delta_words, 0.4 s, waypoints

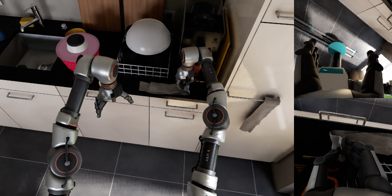R 203 955 778, 2 100 5, -100 2 -6, 0, tips 0 -11 145, 23 11 147, 0 7 142, -23 11 147. L -146 778 516, 0 100 0, 94 0 33, 126, tips 0 76 145, 23 -74 147, 0 -74 147, -23 -74 147. Base. Camera 1917, 0 81 58, 100 1 0

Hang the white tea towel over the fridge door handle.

R right 1 up 61 near 9 tipaway 4 ccw 16 tipright 2t500504498i500501500m500488494r500500500 L away 1 B500500500
